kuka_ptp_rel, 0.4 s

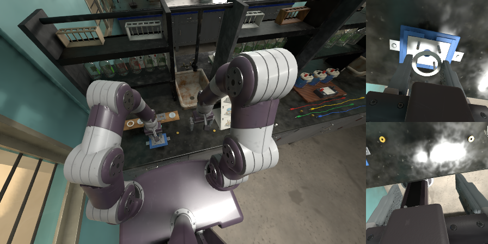R joints 1 2 19 129 0 30 -1, 322 -195 189, 1 0 -100, 0 -100 0, 94. L joints -21 28 28 105 0 20 21, 381 65 69, -1 0 -100, 0 -100 0, 49. Torso joints 793. Base. Camera 9 -18 775, 52 -13 -84, -24 -97 0

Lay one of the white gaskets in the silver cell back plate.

R: PTP_REL {A1 0.01, A2 -0.13, A3 0.01, A4 0.13, A5 0.01, A6 -0.04, A7 -0.02}
L: PTP_REL {A1 -0.09, A2 -0.22, A3 0.04, A4 0.25, A5 -0.01, A6 -0.09, A7 0.10}
L: GRIP(44.8)
